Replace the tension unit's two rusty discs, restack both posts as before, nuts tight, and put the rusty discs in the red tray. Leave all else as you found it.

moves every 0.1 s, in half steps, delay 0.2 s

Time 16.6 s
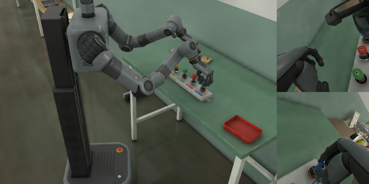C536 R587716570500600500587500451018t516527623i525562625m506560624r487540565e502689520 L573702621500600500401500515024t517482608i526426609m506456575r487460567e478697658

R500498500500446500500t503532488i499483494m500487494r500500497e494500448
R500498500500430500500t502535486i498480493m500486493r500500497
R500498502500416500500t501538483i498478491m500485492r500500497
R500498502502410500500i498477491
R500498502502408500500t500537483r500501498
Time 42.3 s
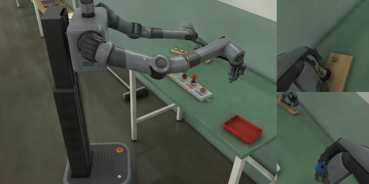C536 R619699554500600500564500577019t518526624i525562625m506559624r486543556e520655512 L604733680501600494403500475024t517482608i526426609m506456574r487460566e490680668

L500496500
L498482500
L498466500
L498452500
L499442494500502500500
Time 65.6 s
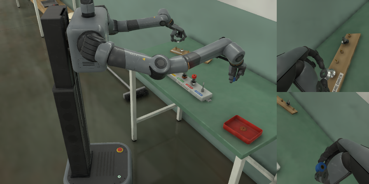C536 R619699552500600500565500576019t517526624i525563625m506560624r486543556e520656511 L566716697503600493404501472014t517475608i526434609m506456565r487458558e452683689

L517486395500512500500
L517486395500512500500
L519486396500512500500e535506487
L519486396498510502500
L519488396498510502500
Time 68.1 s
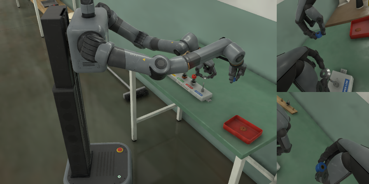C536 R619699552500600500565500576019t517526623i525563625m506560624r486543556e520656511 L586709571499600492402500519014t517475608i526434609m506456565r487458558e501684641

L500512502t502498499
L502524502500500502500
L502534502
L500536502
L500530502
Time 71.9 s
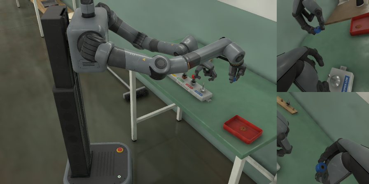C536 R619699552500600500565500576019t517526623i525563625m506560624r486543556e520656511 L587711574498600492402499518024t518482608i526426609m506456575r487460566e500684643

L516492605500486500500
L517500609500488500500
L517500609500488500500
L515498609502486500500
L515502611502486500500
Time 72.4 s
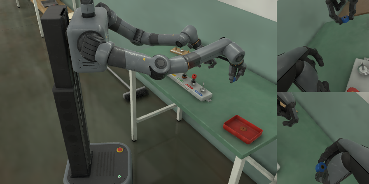C536 R619699552500600500565500576019t517526623i525563625m506560624r486543556e520656511 L591708598499600491400500508024t518482608i526426609m506456575r487460566e496685653

L515504609500488498500
L517508609500488498500e481490543
L518512607500488500500
L517514609500486500500
L515516609500486500500
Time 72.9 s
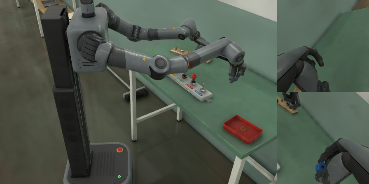C536 R619699552500600500565500576019t517526623i525563625m506560624r486543556e520656511 L596709628500600492400500496024t518482608i526426609m506456575r487460566e491683665

L516516607500488498500
L516516607500488498500
L515516609500486498500
L516516607500486498500
L515516601500488500500
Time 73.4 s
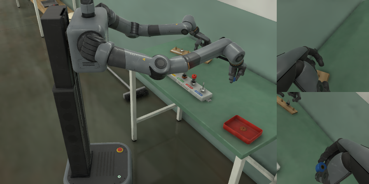C536 R619699552500600500565500576019t517526623i525563625m506560624r486543556e519656511 L601714660502600492401500483024t518482608i526426609m506456575r487460566e488680673

L512512582500490500500
L509508557
L504502529502496498500
hold
hold
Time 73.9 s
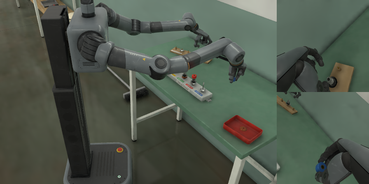C536 R619699552500600500565500576019t517526623i525563625m506560624r486543556e519656511 L604717679502600492403500476024t518482608i526426609m506456575r487460566e489677674

L498500500500500500500
L500502500
L500514500
L500530498
L500544500
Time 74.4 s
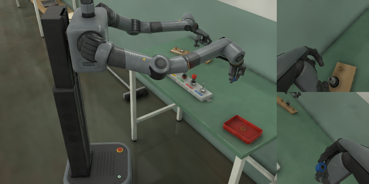C536 R619699552500600500565500576019t517526623i525563625m506560624r486543556e519656511 L604717680503600492403501475024t518482608i526426609m506456575r487460566e489677674

L500548500
L500548500
L500546500
L500534500
L500520500
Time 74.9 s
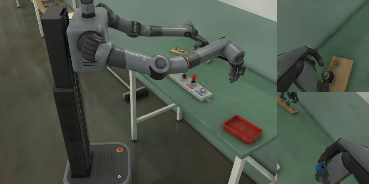C536 R619699552500600500565500576019t517526623i525563625m506560624r486543556e520656511 L604730680503600492403501476024t518482608i526426609m506456575r487460566e489680671

L498508500
L498502500
L500500500
Lt500497500i500503500
Lt500495500i500505500
Li500505500
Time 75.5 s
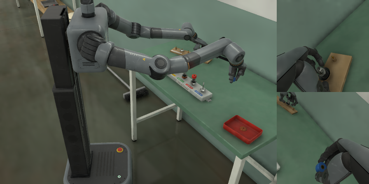C536 R619699552500600500565500576019t517526623i525563625m506560624r486543556e520656511 L604733680503600492403501475023t518481608i526426609m506456575r487460566e489681670

Li499505500
Lt499498500i499505500
Lt500503500i500501500
Lt500500499i500502499m500500499r500500499
Lt501498498i500503498m500500497r500500497
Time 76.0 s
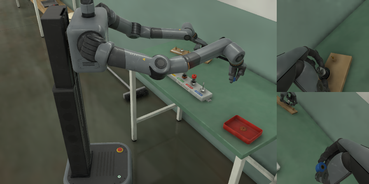C536 R619699552500600500565500576019t517526623i525563625m506560624r486543556e520656511 L604733680503600492403501475016t517477608i526433610m506456575r487460566e489681670

Lt500497499
Lt500496500i500504499m500500497r500500497
Lm500500497r500500497
Lm500500497r500500497
Li500504499m500500497r500500497
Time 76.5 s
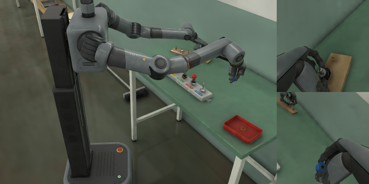C536 R619699552500600500565500576019t517526623i525563625m506560624r486543556e520656511 L604733680503600492403501475014t517476607i526434608m506456572r487459563e489681670

L500500500t500498499m500500497
L500492500
L500480500m500500497r500499499
L500468500e499488514
L498460498
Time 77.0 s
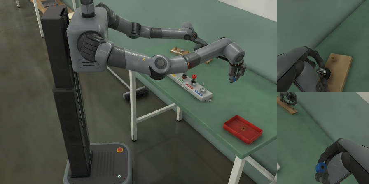C536 R619699552500600500565500576019t517526623i525563625m506560624r486543556e520656511 L604732680503600492403501475014t517475608i526434609m506456567r487459559e489681670

L498452489
L496448479
L494450460500502500500
L489456441500506502500
L486466426500510502500
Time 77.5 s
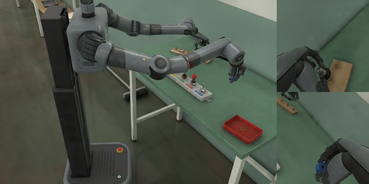C536 R619699552500600500565500576019t517526623i525563625m506560624r486543556e520656511 L603722677503600492403501475014t517475608i526434609m506456565r487458559e488678674

L486476416500514500500
L485484409500514500500
L486486406500512500500
L485484401500512502500
L484486397500512502500
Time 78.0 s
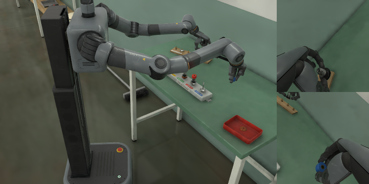C536 R619699552500600500565500576019t517526623i525563625m506560624r486543556e520656511 L600713657502600492401501484014t517475608i526434609m506456565r487458559e487681672

L484484395500512500500
L484486395500512500500
L484488393500514500500e518504473
L484492395500514500500e520502471
L484494393498512502500
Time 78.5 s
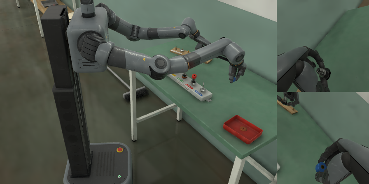C536 R619699552500600500565500576019t517526623i525563625m506560624r486543556e520656511 L596709629501600492400501495014t517475608i526434609m506456565r487458559e490684666

L482496393498512502500
L482496393500512500500
L484498393500512500500
L484498395500512500500
L483500399500512500500
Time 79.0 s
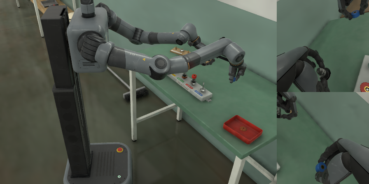C536 R619699552500600500565500576019t517526623i525563625m506560624r486543556e520656511 L591708600500600492400500507014t517475608i526434609m506456565r487458559e495685656

L487498412500510500500
L488500426500510500500
L492498449
L494500468498504500500
L497498485
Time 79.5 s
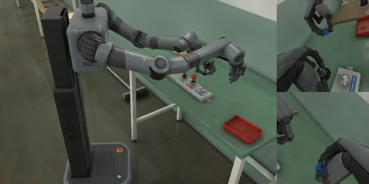C536 R619699552500600500565500576019t517526623i525563625m506560624r486543556e520656511 L587707575499600492401500517014t517475608i526434609m506456565r487458559e500684643

hold
hold
hold
L502514502506500499500
L502528502511500496500
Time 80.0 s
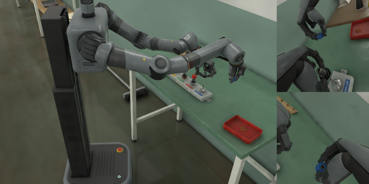C536 R619699552500600500565500576019t517526623i525563625m506560624r486543556e520656511 L586707571499600492402501519014t517475608i526434609m506456565r487458559e501684641

L502536500511500496500e500500502
L502536502
L502526502
L498520502
L498512500
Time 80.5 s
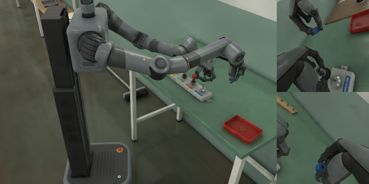C536 R619699552500600500565500576019t517526623i525563625m506560624r486543556e520656511 L587715572501600498402501519014t517475608i526434609m506456565r487458559e500685641

L500510500
L500506500
hold
L500500500
hold
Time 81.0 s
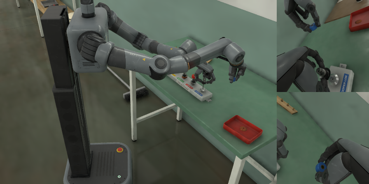C536 R619699552500600500565500576019t517526623i525563625m506560624r486543556e520656511 L587718572501600498402501519013t517475608i526434609m506456565r487458559e499686641

L500500500502500500500
L500506500
L500514500
L500518500
L500520500
L500526500500500498500
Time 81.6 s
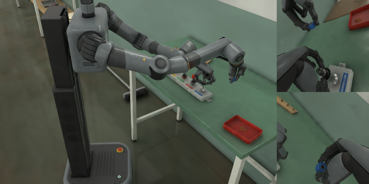C536 R619699552500600500565500576019t517526623i525563625m506560624r486543556e520656511 L587720572501600499402501519013t517475608i526434609m506456565r487458559e499686640

L500530500502500498500
L500526500502500498500t502498499r500499499
L500516500t501499499i499503499
Lt500499500i500501500r500501500
Rt501514497m500496499 L500502500t499500500i500499500r500501501
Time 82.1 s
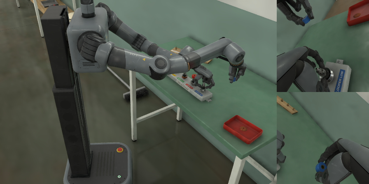C536 R619699552500600500565500576019t517526623i525563625m506560624r486543556e520656511 L587726572502600500402502519014t518476608i526434609m506456565r487458558e498688640

Lt499502500i500498500
Lt500503500i500497500
Lt500503500i500497500m500500501
Lt500505500i500493500m500500505r500501504
Lm500500506r500501505
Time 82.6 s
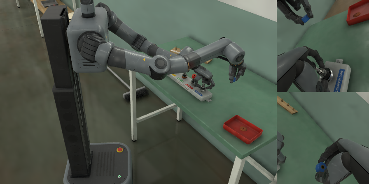C536 R619699552500600500565500576019t516527624i525563625m506561625r486543556e520656511 L587727572502600500402502519018t517478608i526431609m506456565r487459559e498688640

Lm500500506r500501506
Lm500500505
hold
Lm500500502r500500501
hold
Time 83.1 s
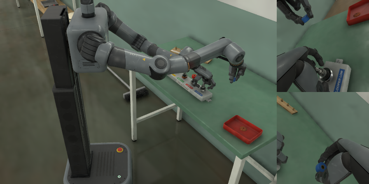C536 R619699552500600500565500576019t516527624i525563625m506561625r486543556e520656511 L587727572502600500402502519025t517482608i527425610m506456574r487460566e498688640

hold
Rt503514497m500495498 L498482500
L498464500
L500450500
L500446502
L496442507
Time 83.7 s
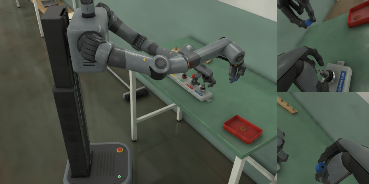C536 R619699552500600500565500576019t517526624i525563625m506561625r486543556e520656511 L587722571502600500402502519025t517482608i527425610m506456574r487460566e498687640

L490444520
L478454549e492496543
L468468577e475506564
L461482596500498502500e461514574
L457490604e452516576
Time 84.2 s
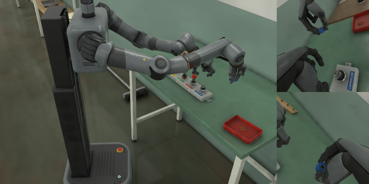C536 R619699552500600500565500576019t517527624i525563625m506561625r486543556e519656511 L584708579502600500402502519025t517482608i527425609m506456574r487460566e499685645

L455494605e446512577
L455494603502498500500
L455494603
R496500501 L455494603
R482502511500498500500 L457494604
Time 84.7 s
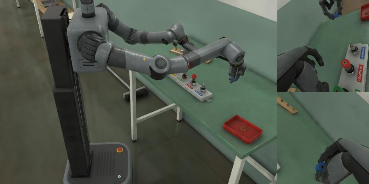C536 R619699552500600500565500576019t517527624i525563625m506561625r486543556e520656511 L572705606502600500402502517025t517482608i527425609m506456574r487460566e486688665

R464504519500494500500 L457494606500498502500
R446508528500492500500 L456492601
R434510534500492500500 L456492601502498502500
R428510537500492500500 L456494601
R427510539500490500500 L458494598
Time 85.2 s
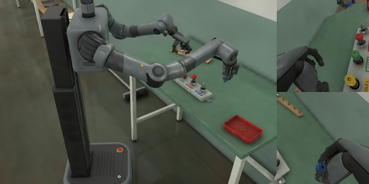C536 R610700557500600500561500579019t517527624i525563625m506561625r486543556e516662505 L561703634501600499401501516025t517482608i527425609m506456574r487460566e466687682

R429510541500490500500 L467494577
R431510537500490502500 L477496557
R443510532500492502500 L488498528
R455508524500494502500
R475504513
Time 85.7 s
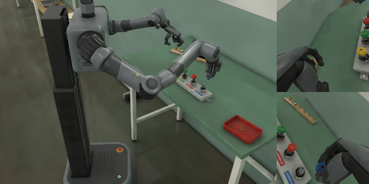C536 R590703569500600500554500584019t517527624i525563625m506561625r486543556e508673497 L552702655501600500401501516025t517482608i527425609m506456574r487460566e448683690

R493500505502498500500
hold
hold
L500500500
hold
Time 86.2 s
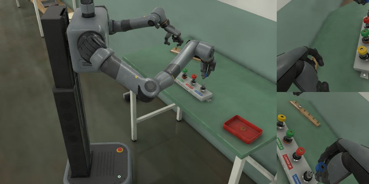C536 R587704570500600500553500585019t517527624i525563625m506561625r486543556e507675496 L552702655500600500401500516025t517482608i527425609m506456574r487460566e449683690

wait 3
R500514498
R500528498498500498500
R500536498
R498536500
R500530500
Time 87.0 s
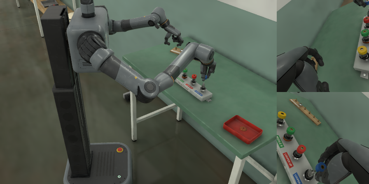C536 R587707570501600500553500585019t517527624i525563625m506561625r486543556e507676496 L552702655500600500401500516025t517482608i527425609m506456574r487460566e449683690

R500520500
R500514500
R500514500
hold
hold
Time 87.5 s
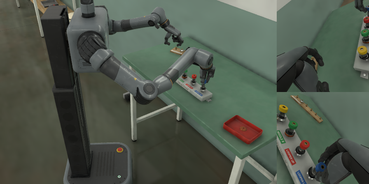C536 R587714570501600500553500585019t517527624i525563625m506561625r486543556e505678496 L552702655500600500401500516025t517482608i527425609m506456574r487460566e449683690

R498500500
hold
Rt501510498i500493498m500496498
Rt500503499i500498499m500499499
Rt500499500i500501500m500501500
Rt500499500i500501500m500501500
Rt500498500i500501500m500502500
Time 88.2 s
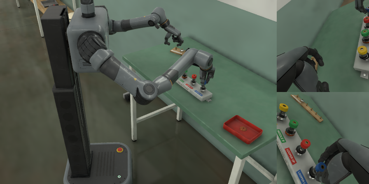C536 R587715570501600500552500585020t517526624i525564625m506561625r486543556e505679496 L552702655500600500401500516025t517482608i527425609m506456574r487460566e449683690

Rt500498500i500502500m500502500
Rt500495500i501506500m500507500r500499502
Rt500492500i501510500m500513500r500499505
Rt500495500i501508500m500510500r500498506
Rt500498500i500504500r500498506
Rr500499505
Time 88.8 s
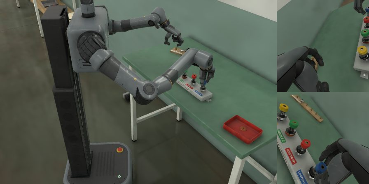C536 R587715570501600500552500585040t516518624i526574625m506574625r487541561e505679496 L552702655500600500401500516025t517482608i527425609m506456574r487460566e449683690

hold
R502500502t500501500r500500502
R510502512
R514504523
R505504527
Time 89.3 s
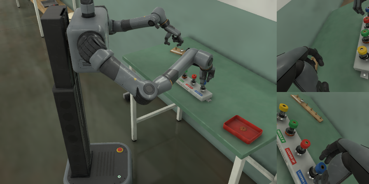C536 R587715570501600500553500585040t516518624i526575625m506575625r487540566e505679497 L552702655500600500401500516025t517482608i527425609m506456574r487460566e449683690

R494502529
R496502532t502507500
R504502533t503511500
R517502528t504515499
R529502520t501519499 L503502505
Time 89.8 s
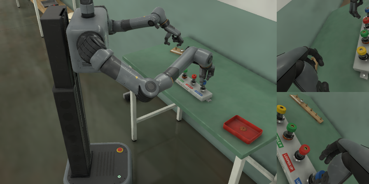C536 R588715576501600499553500585052t515507624i526575625m506575625r487540566e507678501 L552702654500600500401500516025t517482608i527425609m506456574r487460566e449683690

R536502505t497521498
R536502485t494517498
R524504470t493508498
R509502463t495501499 L501500494
R492500468t496496500 L499498494
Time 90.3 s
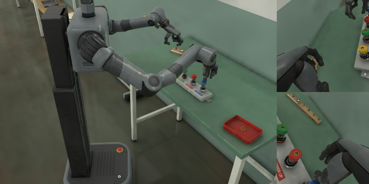C536 R595716578501600499553500585028t518531622i526575625m506575625r487540566e510675506 L552702656500600500401500515025t517482608i527425609m506456574r487460566e448683690

R480500476t498492502 L498498498
R473500491t500489502
R469500500t502488502
R470500517t505490502 L496498501
R474500529t507494501 L495498503
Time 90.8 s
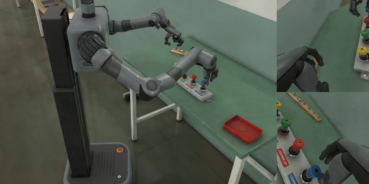C536 R592716572501600499553500585035t511524622i526575625m506575625r487540566e508677501 L552702655500600500401500516025t517482608i527425609m506456574r487460566e449683690

R487500536t508499501
R503500535t508505500
R519500530t505509500 L501502504
R527500520t502514500
R532500504t498516499
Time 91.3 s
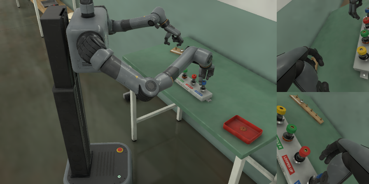C536 R588716578501600499553500585052t521506624i526575625m506575625r487540566e507678502 L552702655500600500401500516025t517482608i527425609m506456574r487460566e449683690

R535500487t493515499 L504502499
R528500471t491508499
R512502462t492500500 L504500493
R495504462t493495501e492500470
R481504470t495490501 L499498496
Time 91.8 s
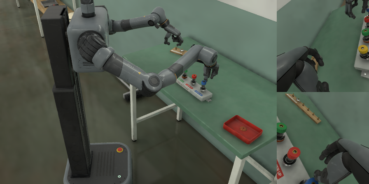C536 R595715578501600499553500585029t520530622i526575625m506575625r487540566e510675506 L552702656500600500401500515025t517482608i527425609m506456574r487460566e448683690

R472502486t498487502
R467500502t500488501
R470500517t503491501 L497500504
R478500528t505495501 L497500506
R489500535t506500501
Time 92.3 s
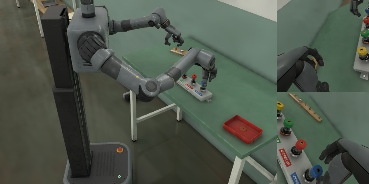C536 R590716572501600499553500585042t511517623i526575625m506575625r487540566e507677499 L552702654500600500401500516025t517482608i527425609m506456574r487460566e449683690

R501500535t507505500
R517500530t506510500 L500500502
R526498521t503515500
R534498505t498518499
R535500487t496519499
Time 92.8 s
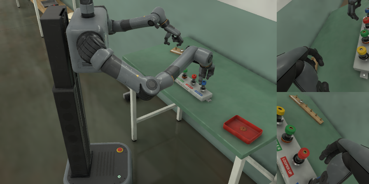C536 R589716579500600499553500585054t523505624i526575625m506575625r487540566e508677503 L551702655500600500401500516025t517482608i527425609m506456574r487460566e449683690

R531502469t494512499
R516504462t492503499 L505500493
R497504463t491497500
R481502470t492492501 L499498496
R471502484t496488502
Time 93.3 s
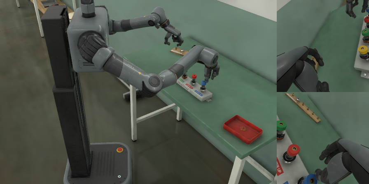C536 R595715576501600499553500585027t519532621i526575625m506575625r487540566e510675505 L552702655500600500401500515025t517482608i527425609m506456574r487460566e449683690

R468502496t499487502
R469500492t503489502 L498500502
R474498485t506492501 L497500504
R486496487t505498501
Rt503501500
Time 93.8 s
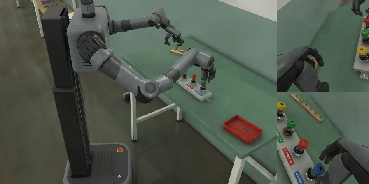C536 R588715570501600499553500585042t514517624i526575625m506575625r487540566e505678497 L552702655500600500401500516025t517482608i527425609m506456574r487460566e449683690

Rt501503500
hold
hold
hold
R486500520
